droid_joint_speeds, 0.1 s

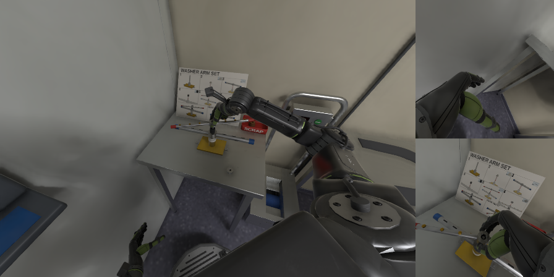R joints 53 57 -45 112 46 -78 82, 542 -264 1014, 19 35 -92, 87 -50 -1, 24, tips 15 26 124, 23 64 125, 6 66 125, -10 42 56, -22 41 51. L joints -32 12 -12 96 6 -1 83, 321 131 686, 51 -76 -41, -75 -62 23, 96, tips 15 12 123, 21 -106 124, 4 -106 125, -13 -107 122, -28 -104 102. Torso joints 444. Base. Head -24 45. Camera 94 -35 1415, 64 -29 -71, -41 -91 0

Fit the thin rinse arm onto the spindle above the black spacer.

[-0.13, 0.00, -0.03, 0.00, -0.11, 0.12, 0.04, 0.90, -0.019, -0.045, 0.013, 0.005, 0.017, 0.001, 0.002, 0.012, 0.002, 0.000, 0.000, 0.000, 0.000, 0.000, 0.000, 0.00, 0.00, 0.00, 0.00, 0.00, 0.00, 0.00, 0.00, 0.000, 0.000, 0.000, 0.000, 0.000, 0.000, 0.000, 0.000, 0.000, 0.000, 0.000, 0.000, 0.000, 0.000, 0.000, 0.000, 0.000, 0.000, 0.00, 0.00, 0.00]
